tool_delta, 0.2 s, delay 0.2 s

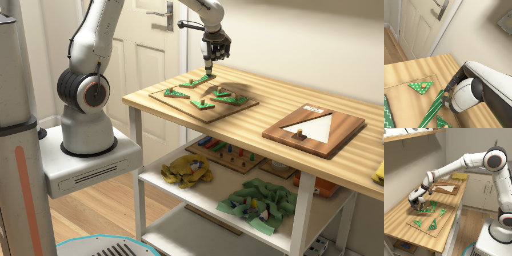R 79 549 1653, 1 100 0, 21 0 98, 1, tips 21 49 176, 23 80 178, 9 62 97, -14 57 86, -30 57 77. Camera 639, 1 44 90, 100 -1 0

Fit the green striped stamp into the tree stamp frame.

R499500493500500500499t501508498i501492498m500500495r499501495l500502496
